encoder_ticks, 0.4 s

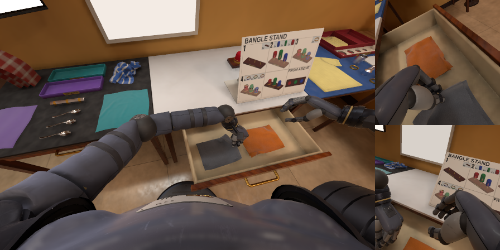R joints 122 116 -125 110 129 -48 -33, 398 -416 901, 17 55 -82, 91 23 34, 25, tips 15 27 125, 21 67 126, 4 67 126, -12 67 122, -28 69 109. L joints 58 -12 -88 68 73 -56 1, 355 -257 714, -27 7 -96, -15 98 12, 0, tips 16 -40 126, 22 -54 127, 4 -52 127, -13 -47 122, -28 -48 109. Torso joints 605. Base. Head -3 58. Camera 119 -4 1302, 53 -3 -85, -5 -100 0
3431,3364,630,3296,3520,1501,1668,25,15,27,125,21,67,126,4,67,126,-12,67,122,-28,69,109,2712,1911,1047,2827,2876,1406,2055,0,16,-40,126,22,-54,127,4,-52,127,-13,-47,122,-28,-48,109,605,0,0,2048,2013,2707

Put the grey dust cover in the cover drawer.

3431,3364,630,3296,3521,1501,1667,25,15,27,125,21,67,125,4,67,125,-12,67,122,-28,69,109,2695,1889,1042,2780,2873,1422,2029,0,21,-87,98,18,-26,113,6,-37,119,-13,-47,122,-28,-48,109,605,0,0,2048,2013,2707
